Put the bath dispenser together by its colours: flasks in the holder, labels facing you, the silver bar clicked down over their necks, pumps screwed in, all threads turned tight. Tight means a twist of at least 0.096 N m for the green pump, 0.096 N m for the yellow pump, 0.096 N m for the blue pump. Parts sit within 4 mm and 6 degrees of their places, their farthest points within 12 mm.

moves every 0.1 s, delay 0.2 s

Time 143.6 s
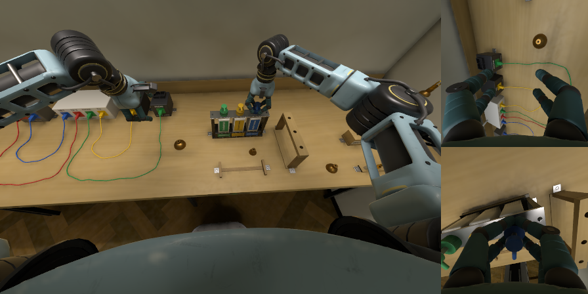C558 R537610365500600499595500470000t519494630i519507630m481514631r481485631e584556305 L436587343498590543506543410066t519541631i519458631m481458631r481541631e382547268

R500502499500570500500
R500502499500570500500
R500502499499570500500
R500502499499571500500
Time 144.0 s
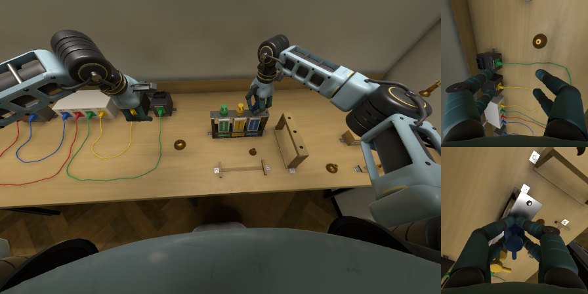C558 R537610365499600500555500416000t519494630i519507630m481514631r481485631e585557305 L436587343498590543506543410066t519541631i519458631m481458631r481541631e382547268

R500502499499571499500
R500502499499570499500
R500502499500570499500
R500502499500570500500
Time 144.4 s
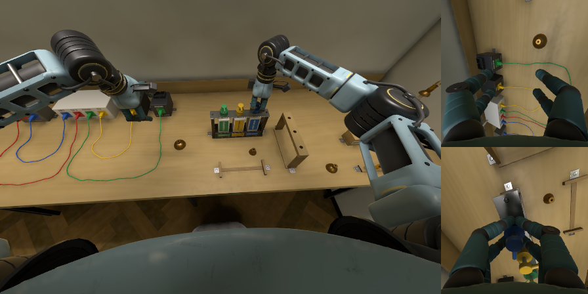C558 R537610365499600500468500405000t519494630i519507630m481515631r481485631e584558305 L436587344498590543506543410066t519541631i519458631m481458631r481541631e381547268

R501502499500571500500
R501503500499571500500
R501502500499570500500
R500502500499567500500
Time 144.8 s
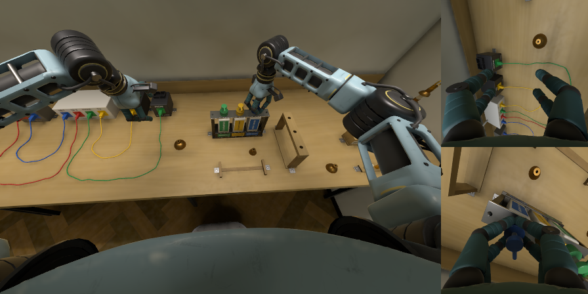C558 R537610365500600500415500448000t519494630i519507630m481515631r481485631e584559305 L436587344498590543506543410066t519541631i519458631m481458631r481541631e382547268

R501502500500561500500
R501502500500547500500
R501502500500529500500
hold
